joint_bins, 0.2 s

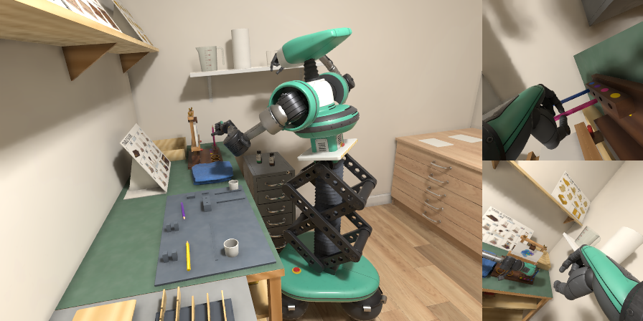R joints -10 86 78 136 104 -71 28, 363 -223 1244, 45 22 -86, 78 37 50, 9, tips 15 29 125, 15 64 126, 7 43 74, -10 40 66, -22 39 60. L joints 64 14 -66 75 -3 -31 -19, 719 -44 893, 93 20 -32, -21 98 -2, 0, tips 18 -35 106, 19 -54 108, 7 -44 67, -9 -41 60, -20 -38 54. Torso joints 212. Base. Camera -416 1211 1315, 56 -75 -34, -82 -57 -8

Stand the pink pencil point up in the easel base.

128 128 128 128 128 128 128 24 128 128 128 128 128 128 128 128 128 128 128 128 128 128 128 129 128 126 127 131 127 126 1 128 128 128 128 128 128 128 128 128 128 128 128 128 128 128 128 128 128 128
